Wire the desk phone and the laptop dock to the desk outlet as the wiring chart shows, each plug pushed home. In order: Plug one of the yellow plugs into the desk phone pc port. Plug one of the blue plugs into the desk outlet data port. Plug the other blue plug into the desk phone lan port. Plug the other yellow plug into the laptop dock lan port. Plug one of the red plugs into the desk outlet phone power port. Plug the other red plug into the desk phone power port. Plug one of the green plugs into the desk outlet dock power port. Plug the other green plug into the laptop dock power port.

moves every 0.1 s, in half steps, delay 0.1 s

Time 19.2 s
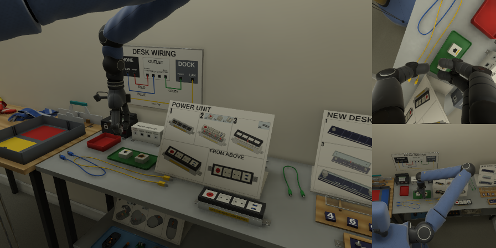C522 R439609493500600500503500600016t500480658i515518660m485518660e515472435

R572554447501520499500e539556404
R572552447501520499500e534568396
R570554446500520497500e532570394
R566550450501518499500e522550404
R560544456501516499500e513532421
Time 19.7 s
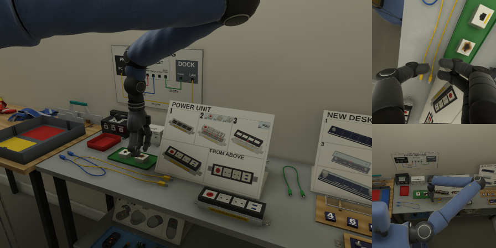C522 R459624479500600500523500597016t500480658i515518660m485518660e525491408

R553540460500514500500e509528431
R545534466500512500500e508532435
R534526471501510499500
R527518479501508499500
R514508489
